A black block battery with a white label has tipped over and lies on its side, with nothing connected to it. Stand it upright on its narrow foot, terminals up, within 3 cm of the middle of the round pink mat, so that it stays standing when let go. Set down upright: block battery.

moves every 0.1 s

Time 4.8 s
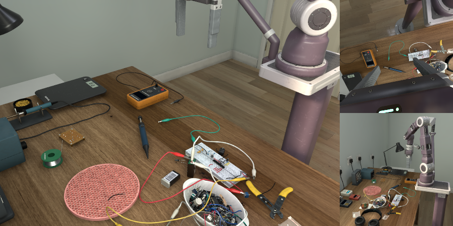C532 R517568453500600500564500423110e566465440

hold
R498502493
R495506482500500500482
R492512468500499499500
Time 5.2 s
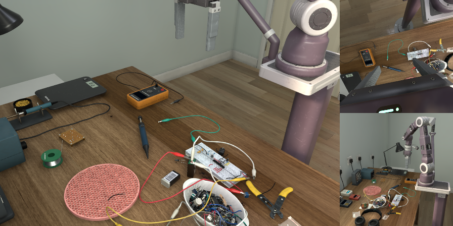C532 R516570449500600500564500423096e565465439

R489518458501498499465
R488523452501497499500
R487526451501497499480
R487529452500497499500
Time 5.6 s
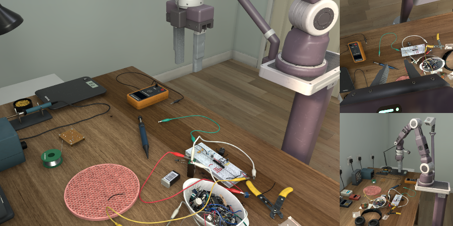C532 R511579430502600503566500425052e555468432

R487532454500497499486
R488534456500497499500
R489536458500497499500
R489539460500496499500
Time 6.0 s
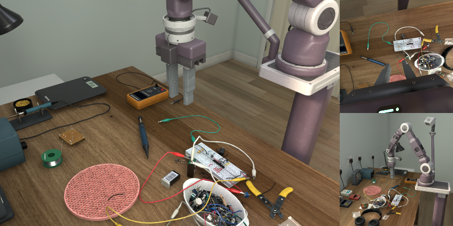C532 R506594412504600504569500428039e543477420

R489541462501496500500
R491544465501497500500
R492546469501497499500
R493547475500497499500
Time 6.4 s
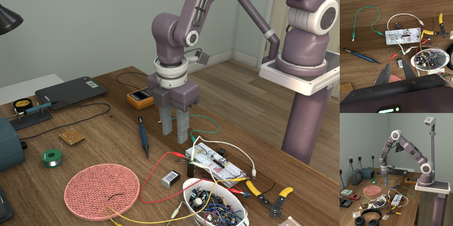C532 R503612399506600507573500432039e532491406

R494544482
R496536489499499501500
R498528494
R499518497
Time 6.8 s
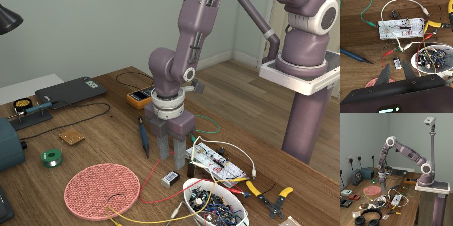C532 R502626395506600507574500433039e526503399

R500509499
R500503500500500500500
hold
hold
R500501501
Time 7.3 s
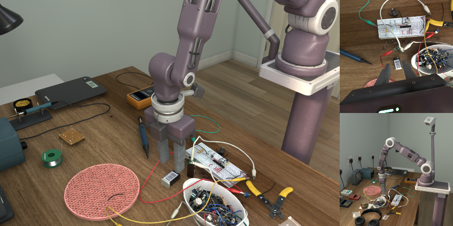C532 R502627395506600506574500433039e525505398

R501506501
R502513501500499500500
R502518501
R502521501
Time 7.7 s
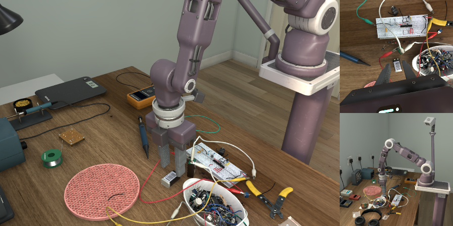C532 R502632395506600507574500433039e524508397

R501518501
R500514501
R500509500
R500505500
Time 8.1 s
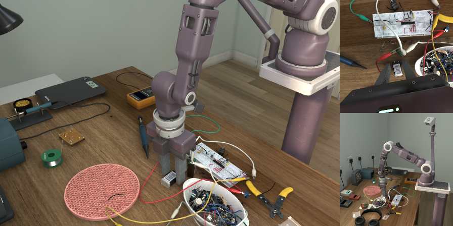C532 R503638395506600507574500433039e522513395

hold
hold
R500500500500500500462
hold
hold
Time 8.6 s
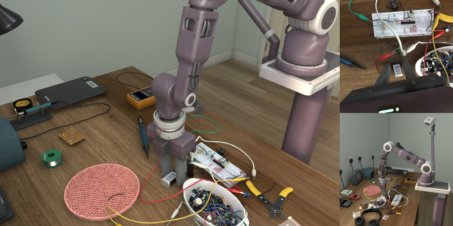C532 R503638395506600507574500433035e522514395

hold
hold
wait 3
R499490500
R497479500500501500500
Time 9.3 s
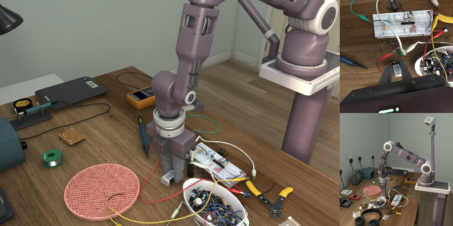C532 R503636395506600506574500433025e522513395

R493468500500507500500
R489463500500515500500
R487467500500523500500
R486476499500528499500
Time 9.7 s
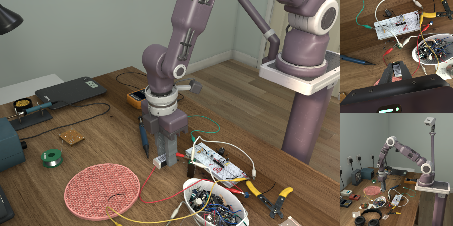C532 R498622395507600505557500418025e525503400

R485483499500530499500
R483485498500530500500
R482488498500530500500
R480491499500531500500
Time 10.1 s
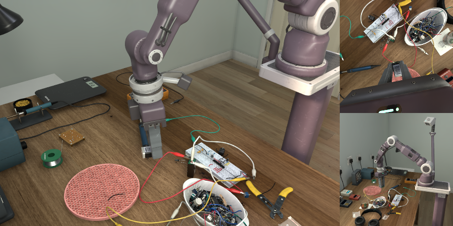C532 R491617395509600501517500401025e525502402

R480495499500530500500
R479497499500530501500
R478500499500530500500
R477503499500531500500
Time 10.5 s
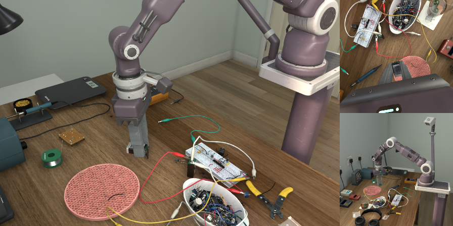C532 R483616394509600498475500403025e522506402

R478506499500531500500
R479508498500530501500
R480511498500530501500
R481514499500530501500
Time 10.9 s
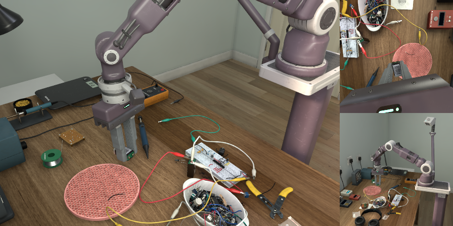C532 R474620394507600495436501423025e518513401

R481520500500529501500
R481526500500526501500
R485530500500516501500
R491529500
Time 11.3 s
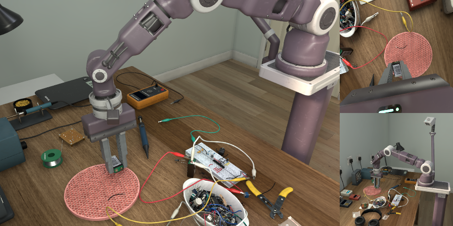C532 R468630394505600493416501445025e514525401

R496523500499501501500
R498516500
R499509500500500500500
R500505500
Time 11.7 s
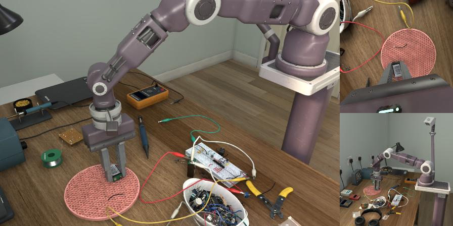C532 R467636394505600493416500446025e512531401

hold
hold
R501501500500500500531
hold
hold
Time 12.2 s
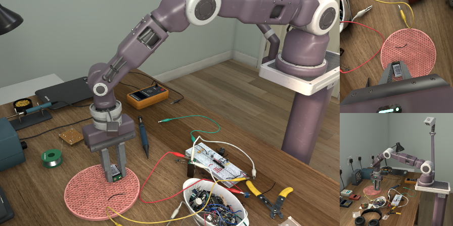C532 R467636394504600493416499446025e512531401

hold
hold
hold
R500500500501500500500
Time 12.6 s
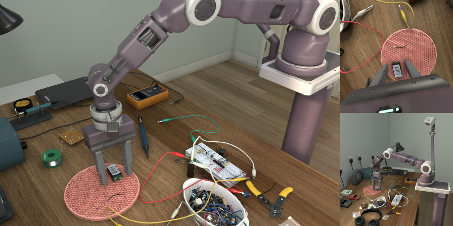C532 R467637394504600493416500446056e512531401

R499499500506500503500
R499499501512500507500
R499497502518500511500
R499496503521500514500
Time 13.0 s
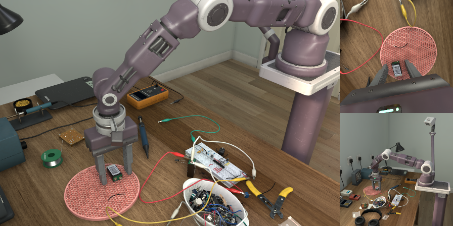C532 R467636394496600507416501446056e518531391

R498496503523500515500
R498498503523500515500
R498499502521500514500
R499500501518500512486
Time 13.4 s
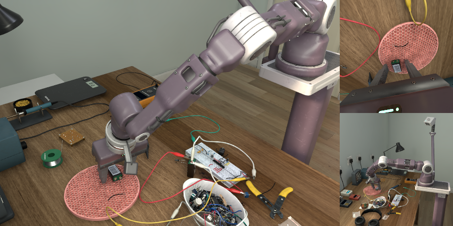C532 R466635395477590537416500446056e533541374

R499500501513500508500
R499500501508499505460
R500500501504500503460
R500501500501500501460
